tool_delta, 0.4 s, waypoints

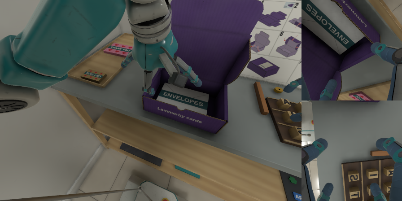R 343 203 150, -19 95 23, 91 9 40, 94, tips 0 -54 123, 54 0 123, 0 53 123, -54 0 123. L 19 186 243, 14 94 32, -36 35 -86, 76, tips 0 45 123, 96 0 108, 0 -44 123, -96 0 108. Base. Head 21 49. Camera 1126, 0 76 65, 100 0 0

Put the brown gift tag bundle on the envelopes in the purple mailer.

R499500499t500500500i500500499m500500500r500500500 L396510496498499500488t500496500i500500501m500505500r500500500 B499500501 E501500
